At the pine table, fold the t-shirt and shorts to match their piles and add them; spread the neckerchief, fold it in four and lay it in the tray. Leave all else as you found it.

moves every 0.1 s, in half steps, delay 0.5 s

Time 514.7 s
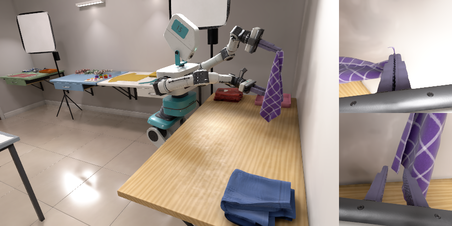C522 R640600540570525433431500428034e537566537 L642538534566537435520408468002e602550643

R516506485
R521506482
R521504482
R518504486
R513502489
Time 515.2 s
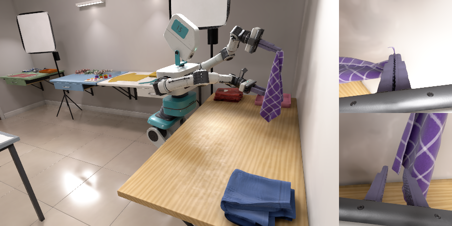C522 R641600539570525433431500428034e538566537 L642538534566537435520408468002e602550643

R508502492
R505502497
hold
hold
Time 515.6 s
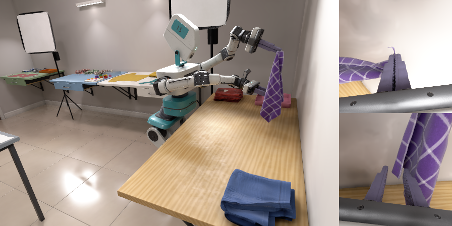C522 R645602535570525433431500428034e539568537 L642538534566537435520408468002e602550643

hold
hold
hold
R499498498502500500493
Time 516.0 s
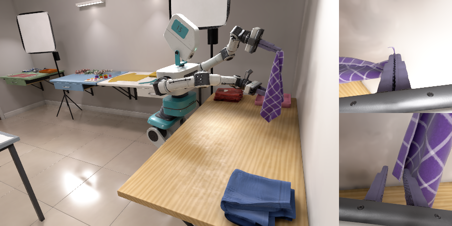C522 R647602534570525433431500428034e539569538 L642538534566537435520408468002e602550643

R499498498502500500486
R499496498
R499496498498500500479
hold
R500498498
R500498498500500500495
hold
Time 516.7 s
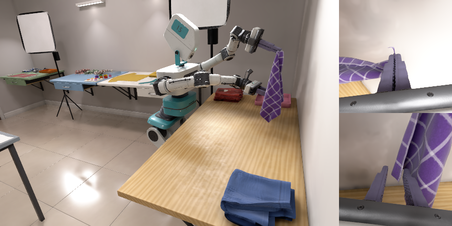C522 R646602534570525433431501428034e539569537 L642538534566537435520408468002e602550643

R498500500
hold
hold
R500498500500500500495
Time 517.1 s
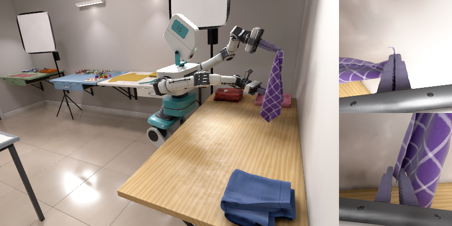C522 R646601533570525433431500428006e538568537 L642538534566537435520408468002e602550643

hold
hold
hold
hold
